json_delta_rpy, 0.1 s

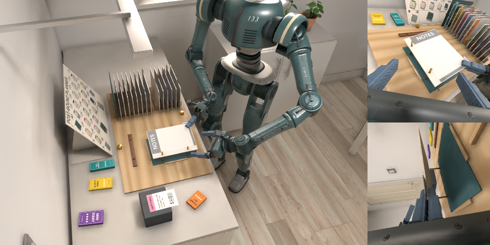R 454 -2 82, 99 11 -12, -10 -17 -98, 3. L 548 146 149, 24 -85 -46, -95 -30 7, 110. Base. Camera 1266 677 1199, -53 -46 -72, -67 74 2

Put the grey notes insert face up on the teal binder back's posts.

{"right": {"position": {"x": -0.3, "y": 0.3, "z": -0.9}, "rotation": {"roll": -0.7, "pitch": 0.5, "yaw": 0.0}, "grip": 0.39}}
